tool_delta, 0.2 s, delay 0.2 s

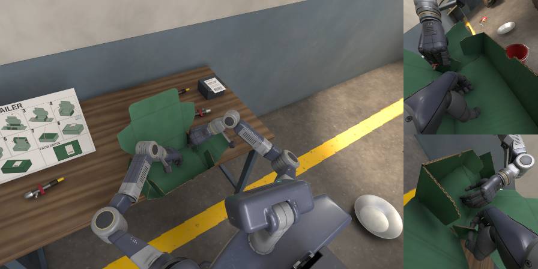R 55 1026 835, -30 87 40, -82 -2 -57, 0, tips 17 38 105, 20 52 108, 6 43 64, -10 41 57, -21 41 52. L -32 1067 719, 0 100 0, -75 0 -66, 44, tips 15 -17 125, 21 -77 126, 4 -77 125, -13 -77 122, -28 -79 109. Base. Camera 1085, 7 75 65, 100 -9 0

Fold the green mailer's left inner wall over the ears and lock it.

R509502504500492500500t502506498i501493495m500501499r499501499l500501499 L500501511499500500499t501498500i500497500m500501499r500500500 B500500500
